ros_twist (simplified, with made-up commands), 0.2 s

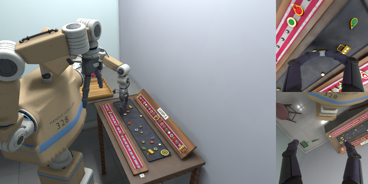R 279 -98 541, 0 0 -100, 0 100 0, 126, tips 0 -74 146, 0 74 147. L 201 563 43, 1 1 -100, 15 99 1, 12, tips 0 15 130, 0 -13 131. Base. Camera 589 -758 947, -18 85 -49, 97 22 2

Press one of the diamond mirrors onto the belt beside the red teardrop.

right_twist: {linear: {x: 0.000, y: 0.000, z: 0.000}, angular: {x: 0.00, y: 0.00, z: 0.00}}
right_gripper: {position: 0.126}
right_thumb: {thumb_x: 0.000, thumb_y: 0.000, thumb_z: 0.000}
right_index: {index_x: 0.000, index_y: 0.000, index_z: 0.000}
left_twist: {linear: {x: -0.276, y: -0.010, z: -0.003}, angular: {x: 0.01, y: 0.02, z: -0.04}}
left_gripper: {position: 0.000}
left_thumb: {thumb_x: 0.000, thumb_y: 0.000, thumb_z: 0.000}
left_index: {index_x: 0.000, index_y: -0.005, index_z: 0.005}
cmd_vel: {linear: {x: 0.000, y: 0.000}, angular: {z: 0.00}}
